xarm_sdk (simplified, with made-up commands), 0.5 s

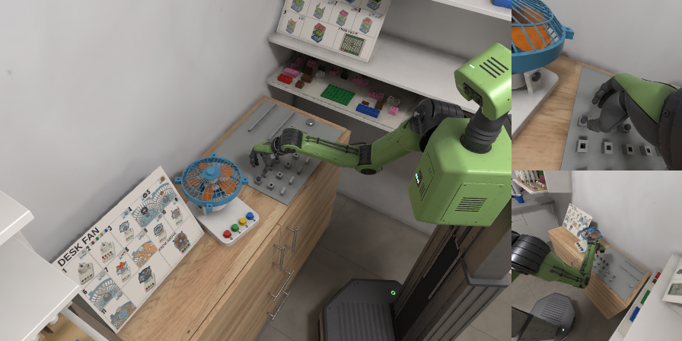R 548 -340 893, 10 10 -99, 68 -73 0, 35, tips 15 22 125, 24 72 125, 6 71 125, -10 41 66. Base. Camera 525 708 2041, 3 -67 -74, -100 -5 1
arm.set_servo_cartesian([548.4, -340.2, 892.8, -179.9, -8.0, 43.0])
arm.set_gripper_position(306)
arm.move_thumb(15.2, 22.1, 124.8)
arm.move_index(23.5, 71.8, 125.2)
arm.move_middle(6.3, 71.4, 125.4)
arm.move_ring(-9.8, 40.5, 65.8)
base.move(0.0, 0.0, 0.0)

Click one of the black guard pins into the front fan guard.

arm.set_servo_cartesian([549.7, -338.4, 881.3, -179.9, -8.0, 44.3])
arm.set_gripper_position(286)
arm.move_thumb(15.2, 25.1, 123.8)
arm.move_index(23.5, 71.7, 125.2)
arm.move_middle(6.3, 70.4, 125.4)
arm.move_ring(-9.8, 40.5, 65.9)
